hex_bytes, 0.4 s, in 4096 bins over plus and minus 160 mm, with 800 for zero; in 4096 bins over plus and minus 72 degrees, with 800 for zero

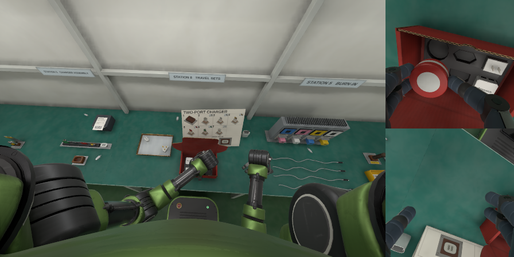R 347 830 243, 0 100 0, -85 0 -53, 94, tips 0 -56 145, 12 55 147, -12 55 147. L 48 892 246, 19 97 14, -98 20 -4, 44, tips 0 5 144, 12 -55 147, -12 -57 147. Base. Camera 1014, 0 86 51, 100 0 0

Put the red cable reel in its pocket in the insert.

8027FC8028008008004118008008008008008008008008008337E4A3276E8A7821C5B800800800800800800800800800800800800
